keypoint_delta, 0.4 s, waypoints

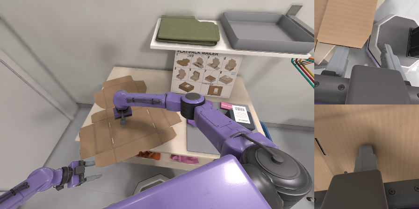R -209 675 365, -16 98 -6, 91 17 37, 0. L -301 696 100, 64 72 26, 38 0 -93, 55. Base. Head -20 54. Camera 1470, 0 81 59, 100 0 0

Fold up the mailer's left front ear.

R500512500500500500500500500 L542422518485514493485515493 B500500500 E499500
